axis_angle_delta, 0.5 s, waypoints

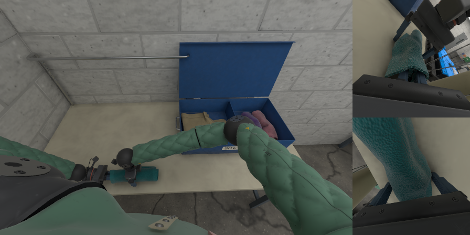R 343 354 15, 0 0 -100, 92 38 0, 102. L 297 424 35, 35 -88 -32, -74 -48 48, 14. Base. Head 20 49. Camera 133 38 861, 61 22 -76, 34 -94 0

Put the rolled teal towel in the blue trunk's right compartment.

right position: -0.4 -0.1 0.0; rotation: -0.43 0.90 -0.05 0.2; gripper: 9.4
left position: 0.0 0.0 0.0; rotation: 0.47 -0.88 -0.05 0.3; gripper: 0.9
